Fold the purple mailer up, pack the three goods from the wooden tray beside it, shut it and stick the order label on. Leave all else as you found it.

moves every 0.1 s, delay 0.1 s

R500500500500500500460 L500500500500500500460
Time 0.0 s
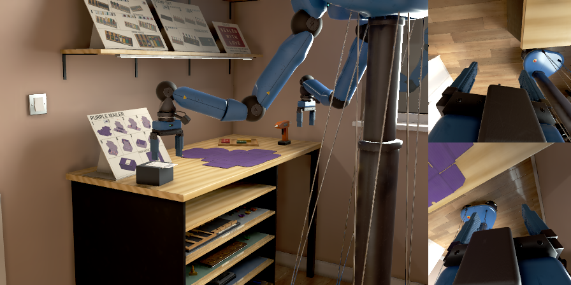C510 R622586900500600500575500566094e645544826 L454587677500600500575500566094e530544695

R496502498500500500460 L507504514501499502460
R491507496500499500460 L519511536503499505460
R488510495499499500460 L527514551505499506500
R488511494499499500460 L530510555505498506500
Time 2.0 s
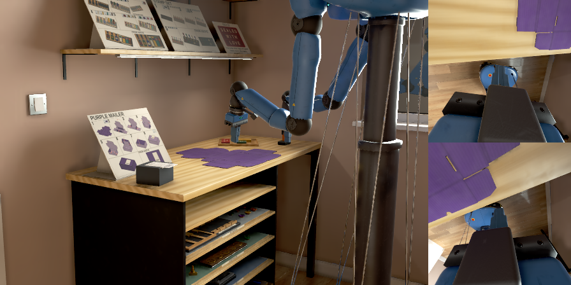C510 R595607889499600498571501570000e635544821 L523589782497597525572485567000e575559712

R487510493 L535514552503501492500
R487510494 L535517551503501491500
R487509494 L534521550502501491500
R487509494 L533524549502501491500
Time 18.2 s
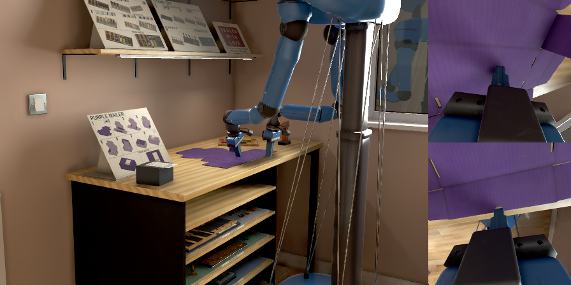C510 R566618855486599508555501584000e653558846 L532624881522590537550457575000e557551793

R481490513497501509500
R478493517495501509500
R474497522493501510500
R471501526491501511500
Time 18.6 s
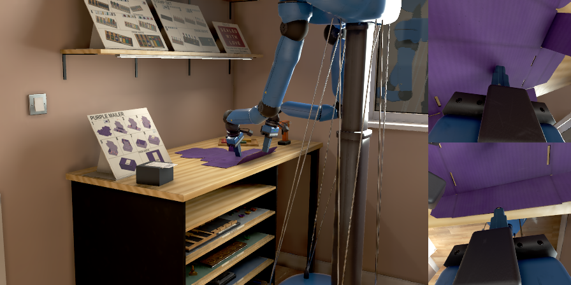C510 R560612859474597499554515583000e653558845 L531624881521590538550457575000e557551793

R469508531491501510500
R472517532491501507500
R481528529490502504500
R492535524491502502500
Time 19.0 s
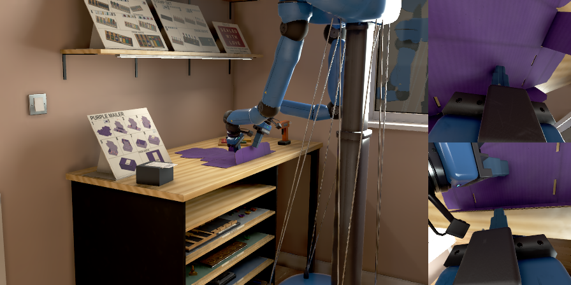C510 R546610868459590484549537579000e643559846 L532624881522590538550456575000e557551793

R504537516494502498500
R515531510
R530513505503502490500
R543501505507501485500
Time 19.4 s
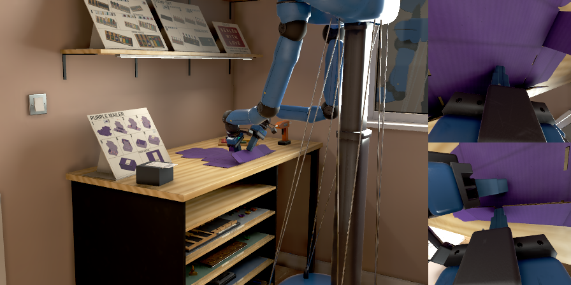C510 R549616871459589481549539578000e643559846 L532624880523590537549456575000e557551793

R538488509509501488500
R538489511509500489500
R540496514509500489500
R539502518510500490500
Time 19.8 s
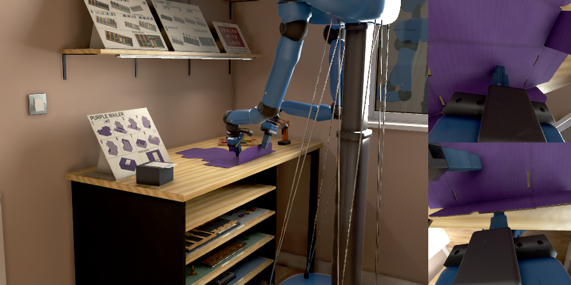C510 R567612875473596493554521582000e652558841 L532624880523590536550457576000e558551793

R535509524509500491500
R531514529507500491500
R528517532506500492500
R524516529506500493500
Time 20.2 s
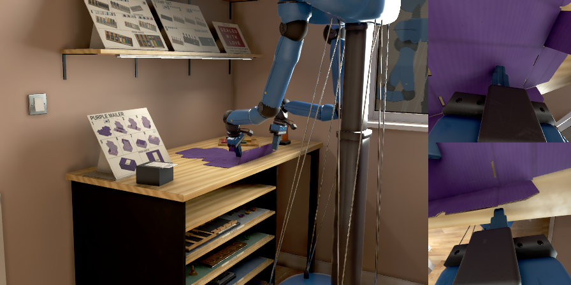C510 R581617886485599504555505583000e654558838 L532624880523590536550457576000e558551793

R513510517
hold
hold
hold
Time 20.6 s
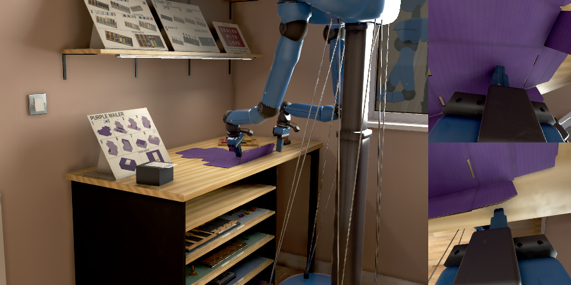C510 R585619890488599507555501583000e654558837 L532624880523590536550457575000e558551793

hold
R489504513500498500500
R479506524501497500500
R476504526
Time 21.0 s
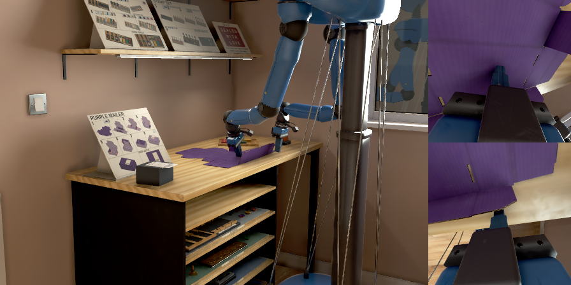C510 R581621895488599508553500585000e649558841 L532624880523590536550457575000e558551793

R478502521
R477499516499500500500
R474497510498500501500
R470496501496500502500
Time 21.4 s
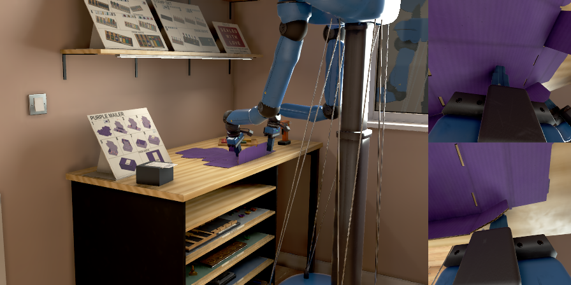C510 R571620902488599506553501585000e640559848 L532624880523590536550457575000e558551793

R469496493495500503500
R473497487494500503500
R479498483494500504500
R485501481494500504500
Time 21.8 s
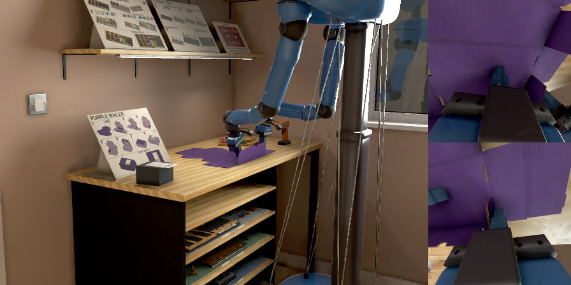C510 R560618897483598498553511584000e635559852 L532624880523590536550457575000e558551793

R489502480495500503500
R494503480496500502500
R498503480
R503503482
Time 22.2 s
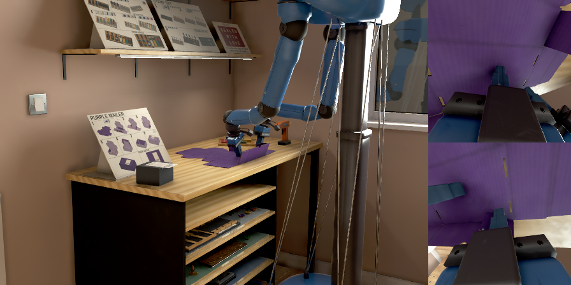C510 R557619888479598493552517584000e637559850 L532624880523590536550457575000e558551793

R505502487
R500500502
R491500515499500499500
R479501511498499497500
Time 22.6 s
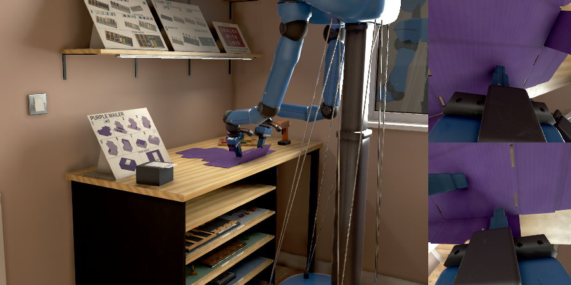C510 R557619887479598493552517584000e637559850 L532624880523590536550457575000e558551793

R471502500497499495500
R469503495497499495500
R472503496497499496500 L501509496498500500500
R475504497497499496500 L496494483494499506500
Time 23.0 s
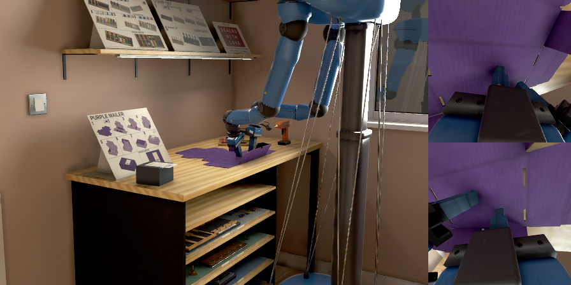C510 R545620886486598488552517584000e623557856 L532624880523590536550457576000e558551793

R476504497497499495500 L491477467489497513500
R483505497 L491462459488496516500
R494508497500500499500 L497457452489497516500
R502511498 L506460446492497514500
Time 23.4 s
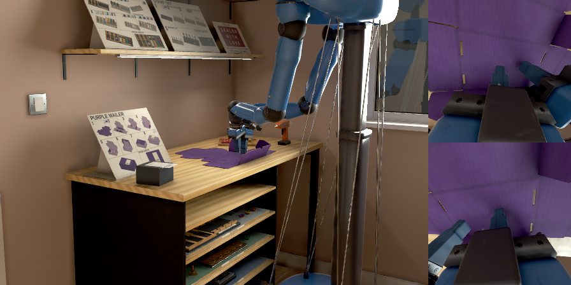C510 R537623885491599485552517584000e614554860 L528610864501598522553481583000e566556780

R504513498 L515466444495498512500
R503512499 L523477444495499509500
L529489444494499505500
L532503446493500501500
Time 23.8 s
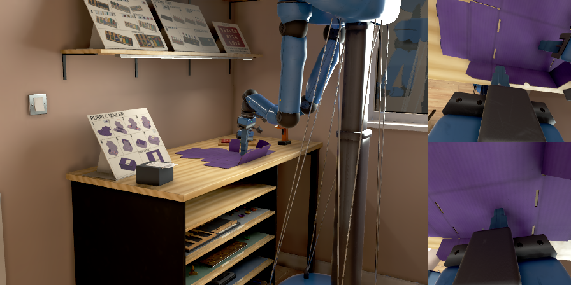C510 R537624885490599486552517584000e614554860 L538600839487598515553494585000e577559759

L533516449493500499500
R504511499499500499500 L523533464494500498500
L506551484
L497545497
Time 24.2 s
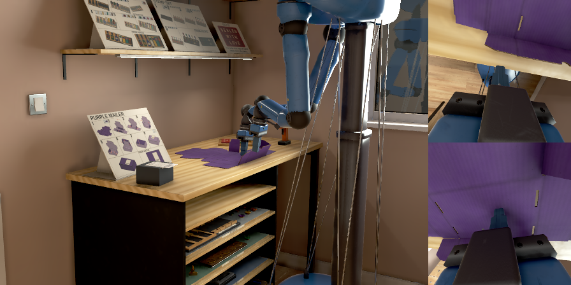C510 R537624885490598486552517584000e614554860 L547614823488599507553500585000e583557745

L497520501
hold
L499500501
hold
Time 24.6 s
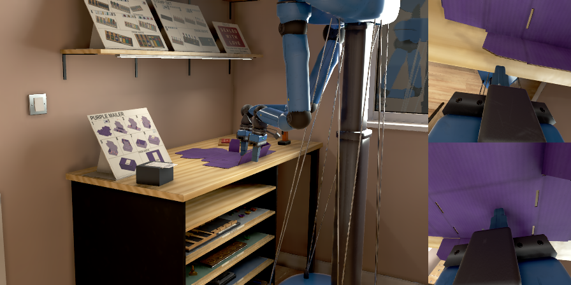C510 R537624885490598486552517584000e614554860 L547619823488599507553500585000e583557745

L487502506
L469505513
L463505514
L468502511
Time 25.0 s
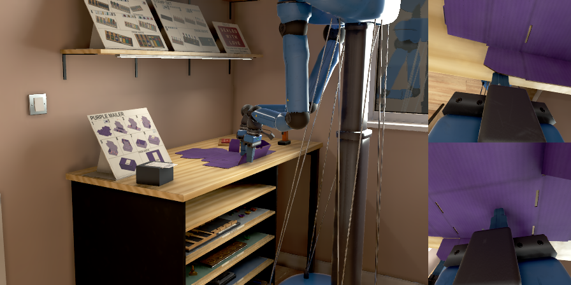C510 R537624885490598486552517584000e614554860 L536621827489599507553500585000e581559753

L475499512
L479497516501500500500
L484496523503500499500
L490495530505500498500
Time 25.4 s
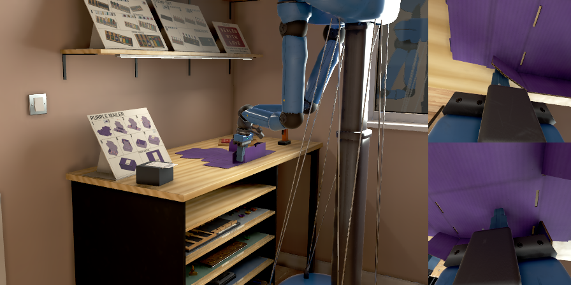C510 R537624885490598486552517584000e614554860 L528620834490599509553497585000e576559761

L497496532506500497500
L504497529506500496500
L509499525505500496500
L512500522505500497500
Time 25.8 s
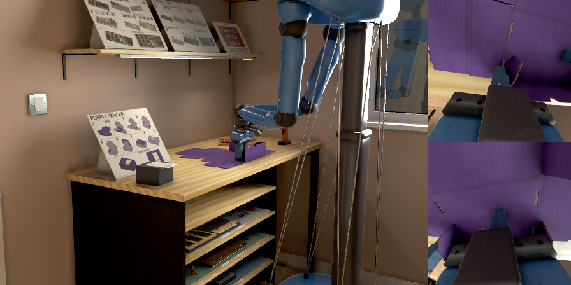C510 R537624885490598486552517584000e614554860 L529618846495598518553488584000e573559767

L515503517504500498500
L517503513503500498500
L518503508
L518502504
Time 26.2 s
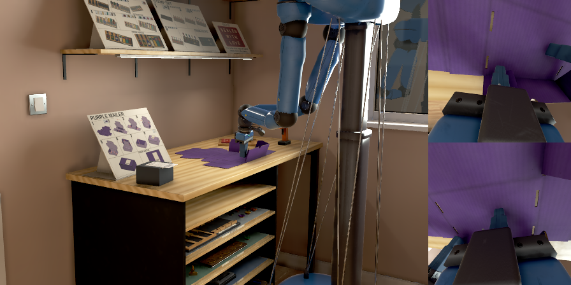C510 R537624885490598486552517584000e614554860 L537619851497598522552483583000e573559767

L497498507499500498500
L464494515498501496500
L441493516494501496500
L434496507489501497500
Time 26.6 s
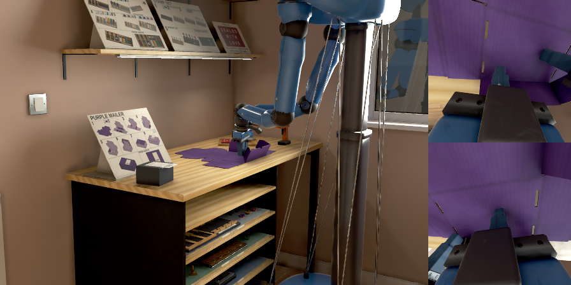C510 R537624885490598486552517584000e614554860 L525617856501598518553484584000e566557778

L434498494488501500500
L437499481490501502500
L438504474492500502500
L439510474494500501500
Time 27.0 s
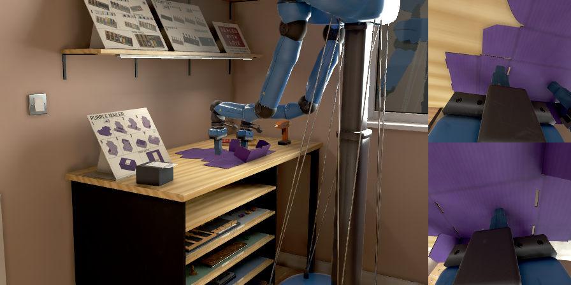C510 R537624885490598486552518584000e614554860 L497617849501600503554497584000e550550790

L455510482497500501500
L480505493
hold
hold
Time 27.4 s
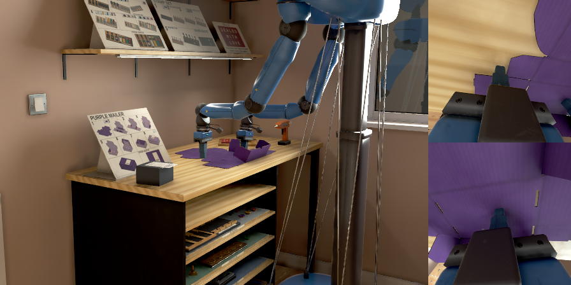C510 R537624885490598486552517584000e614554860 L485619845500600500554500584000e543547792

L500501501
hold
L498502501
L498503502
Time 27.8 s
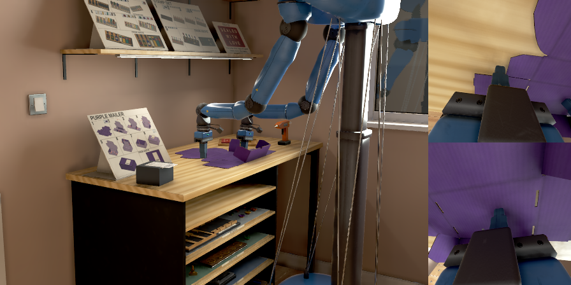C510 R537624885490598486552517584000e614554860 L485620845500600500554500584000e543547792

hold
hold
L500501502
L502508504
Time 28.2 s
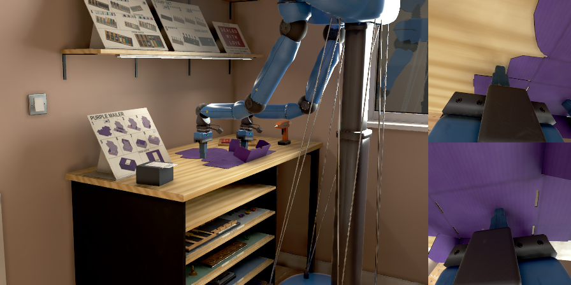C510 R537624885490598486552517584000e614554860 L485620845500600500554500584000e543547792

L504514506499500500500
L503513506
L502509505
L502505506
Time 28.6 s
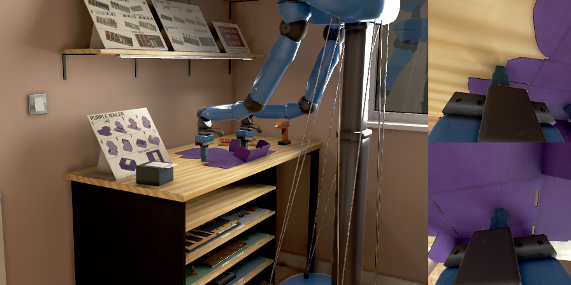C510 R537624885490598486552517584000e614554860 L487625847500600499554501584000e542546794

L503501507
L502497506501500501500
L502493506504500503500
L503490506509500505500
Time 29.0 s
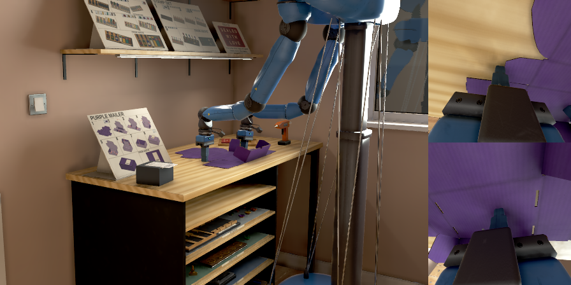C510 R538624885491599486552517584000e614554860 L487624848497600501553501585000e544547793

L503488507513500506500
L504487508516499504500
L505487510518499502500
L507488513515499500500
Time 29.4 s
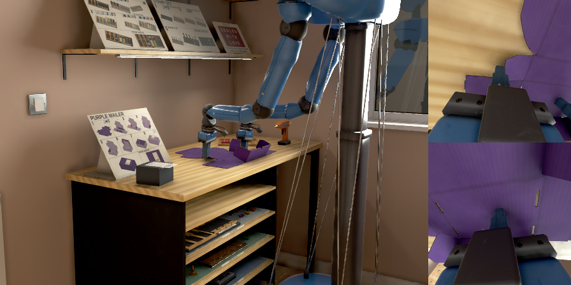C510 R538624885490599486552517584000e614554860 L488618849490597522553486584000e552553783

L509489515511500497500
L511492518503501496500
L513497521495501497500
L512501525489501498500
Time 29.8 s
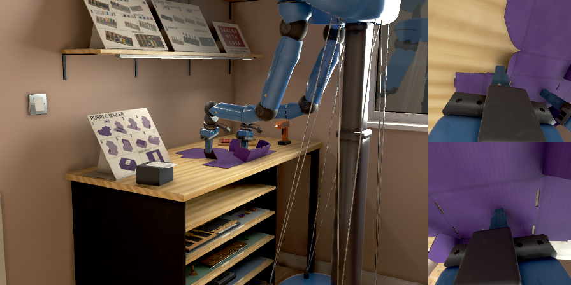C510 R538624885490599486552517584000e614554860 L492613856493596527553481583000e553553784

L514506527485501498500
L514505526485501499500
L512505523487500500500
L511512522492500498500
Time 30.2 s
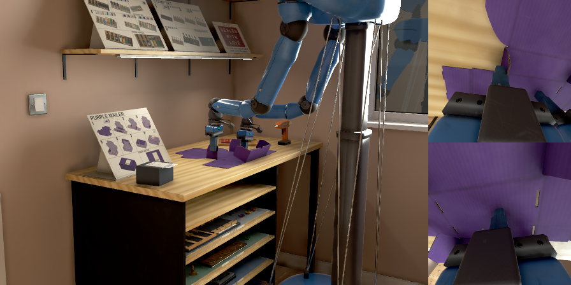C510 R538624885490599486552517584000e614554860 L499615866494600505553499585000e549546799

L508516519496500497500
L506520513498500496500
L503518508498500496500
L498498501
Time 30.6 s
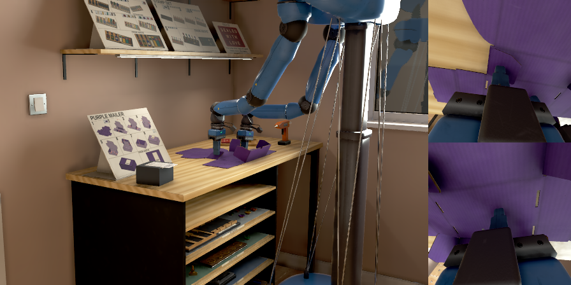C510 R538624885490598486552517584000e614554860 L502622871499600500553501585000e544539809

L493475496500500499500
L490465494500500498500
L488465493499500498536
L483470490497500496500
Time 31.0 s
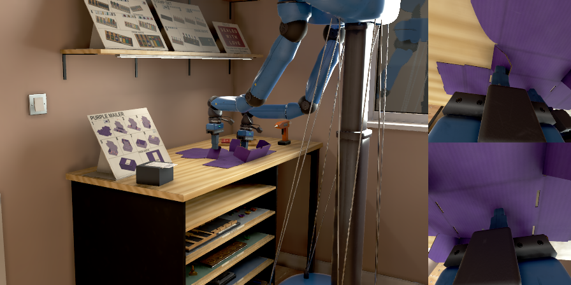C510 R538624885490598486552517584000e614554860 L499609869501600499553500585000e544541806

L480477488497500495500
L486487493498500497500
L495497498
hold
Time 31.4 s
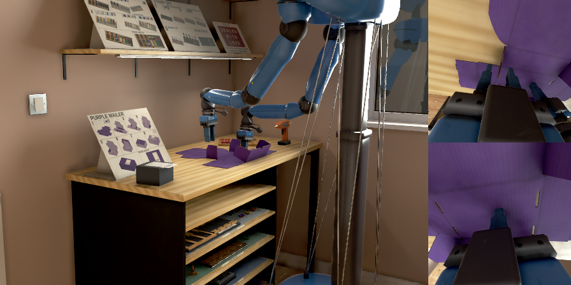C510 R538624885490599486552517584000e614554860 L493602865506600496553500585036e540538806

L499501501
hold
hold
L499514501500501499500
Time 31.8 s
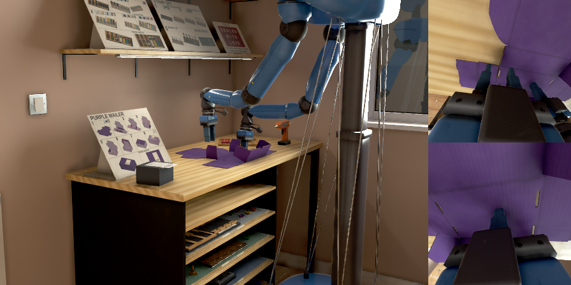C510 R538624885490598486552517584000e614554860 L493602865505600496553500585036e540538806

L500527502500501499482
L501530503
L502527503500500500476
L502520504
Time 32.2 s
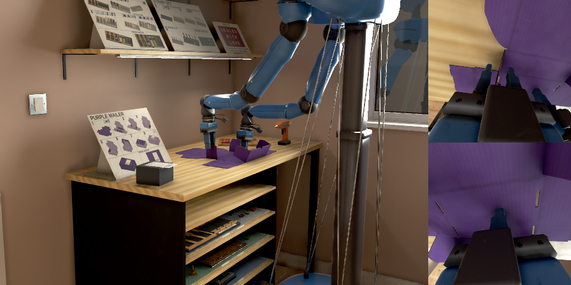C510 R538624885490598486552517584000e614554860 L494614866506600496554500584020e539536808

L502512504500500500480
hold
hold
hold
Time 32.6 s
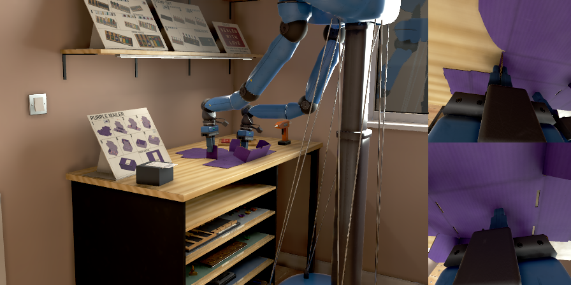C510 R538624885490598486552517584000e614554860 L495616867506600496554500584006e538535809

L500504500500500500500
L504501498501500502500
L508497495503500505500
L514495491503500506500
L520494489501499506500
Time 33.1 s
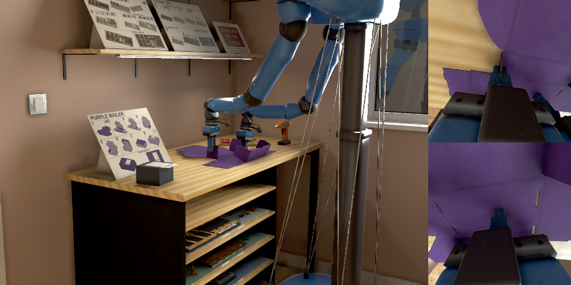C510 R538624885491598485552517584000e615554860 L497614865498600501553500584006e546543802

L524496489499498507500
R501512500 L526498490498496509500
L526503492498495509500
L526509492500493507500
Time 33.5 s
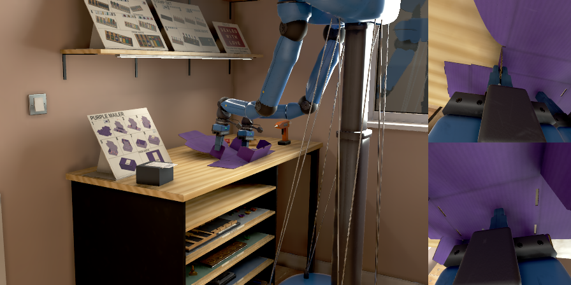C510 R539624884491599485552517584000e615554860 L506612861481598501545508589007e557551792

L525516492502492505500
R500508501501501501520 L523521492503491503500
R502489503505502504500 L519525494504493500500
R506467506509503507540 L515528495505496497500
